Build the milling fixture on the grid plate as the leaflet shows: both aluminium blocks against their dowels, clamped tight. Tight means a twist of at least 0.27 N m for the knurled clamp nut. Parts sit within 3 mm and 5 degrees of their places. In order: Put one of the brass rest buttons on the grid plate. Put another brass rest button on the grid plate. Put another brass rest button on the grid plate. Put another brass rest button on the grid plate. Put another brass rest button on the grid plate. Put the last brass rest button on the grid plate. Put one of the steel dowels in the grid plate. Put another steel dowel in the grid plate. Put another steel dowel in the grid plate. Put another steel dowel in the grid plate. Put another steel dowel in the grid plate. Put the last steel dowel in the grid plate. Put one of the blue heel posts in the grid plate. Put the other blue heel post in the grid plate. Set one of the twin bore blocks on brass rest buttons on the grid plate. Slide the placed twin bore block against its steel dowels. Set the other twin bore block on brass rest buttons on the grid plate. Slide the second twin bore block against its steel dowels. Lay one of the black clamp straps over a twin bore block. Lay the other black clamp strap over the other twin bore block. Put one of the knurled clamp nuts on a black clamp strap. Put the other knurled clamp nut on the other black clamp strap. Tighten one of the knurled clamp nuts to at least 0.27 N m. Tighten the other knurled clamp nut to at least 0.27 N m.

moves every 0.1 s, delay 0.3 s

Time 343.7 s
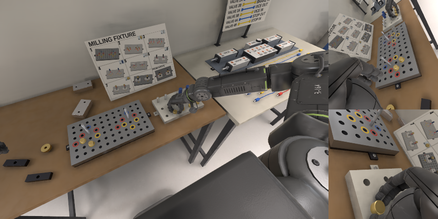C552 R515636354500600500409500542019t513523604i520554606m505555605r492534555l482533550e595554319 L384592277500600500438500421081t513510603i518411604m503410605r489410602l476412586e379549188

Rt501510497i499496498m500497498r500500498l501500499
Rt501517494i499493497m500494497l501500498
Rr500500497
Rt501516495i499491497m500492497l501500498
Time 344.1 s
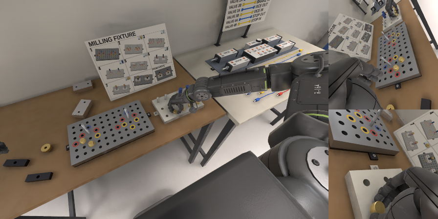C552 R515636354501600500409500542015t513524605i520552605m505552605r492534555l482533550e595554319 L384592277500600500438500421081t513510603i518411604m503410605r489410602l476412586e380549188

R500495499i498491497r500500498l500500498
R500490499r500500498l500500498
R499477499r500500498l500500498
R496465497500501500500
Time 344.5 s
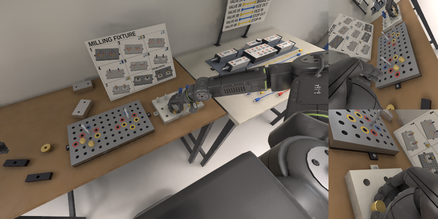C552 R515636354500600500409500542013t513527604i521552605m505552605r492534552l483533548e594554319 L384592277500600500438500421081t513510603i518411604m503410605r489410602l476412586e379549188

R480456491500504500500r500500498l500501498
R462456484500508500500
R442468477500511500500e466493526
R429482473500513500500r500501499l500501499e448497536
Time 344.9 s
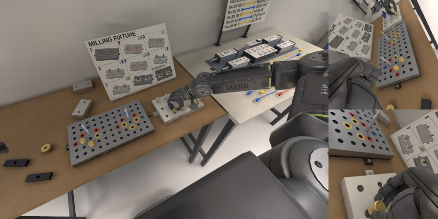C552 R514630354500600500409500542013t513527604i520552605m505552605r492533550l482533545e596552318 L384592277500600500438500421081t513510603i518411604m503410605r489410602l476412586e379549187

R421493471500514501500e432503539 Le500500501
R418498469501514501500e423509536 Le499500501
R418498469501514501500e417511531
R418499468501514501500r500501499e410513523 Le500499501
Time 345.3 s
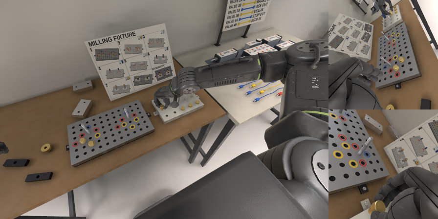C552 R496619347501600500415501553012t513527604i520551605m505552605r492534548l482534543e588550324 L383592277500600500439500421081t513510603i518411604m503410605r489410602l476412586e379549188

R419499468500514501500e406513514
R419499468500514501500e406512505
R419500468500514501500e404511495
R420502468500513501500e405506486
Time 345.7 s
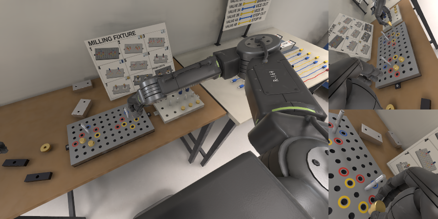C552 R470618338501600500424501565012t513527604i520552605m505552605r492535547l482535543e563552335 L384592277500600500439500421081t513510603i518411604m503410605r489410602l476412586e380549187

R426510470501513501500e410504478
R436520474501512501500e422510473
R457529482501509501500
R477531490
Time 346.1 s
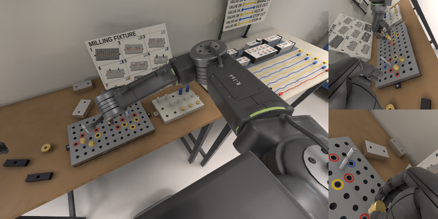C552 R443619328501600500435501576012t513527604i520551605m505552605r492535547l482535543e532556335 L384592277500600500438500421081t513510603i518411604m503410605r489410602l476412586e380549187

R493524497
hold
hold
hold
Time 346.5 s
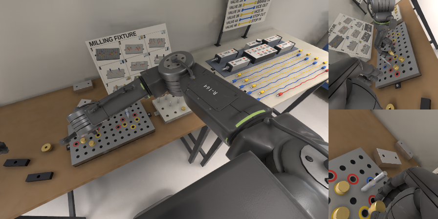C552 R429628322501600500443500582012t513527604i520551605m505552605r492535547l482535543e512560328 L384592277500600500439500421081t513510603i518411604m503410605r489410602l476412586e380549188

R501500499
hold
hold
hold
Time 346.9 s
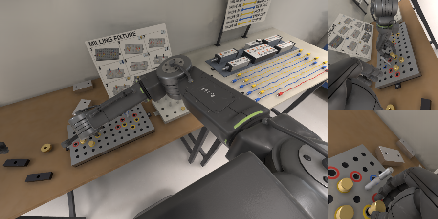C552 R429630322500600500443500582012t513527604i520551605m505552605r492535547l482535543e511562327 L384592277500600500438500421081t513510603i518411604m503410605r489410602l476412586e380549187

R503499500
hold
hold
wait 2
R501500500
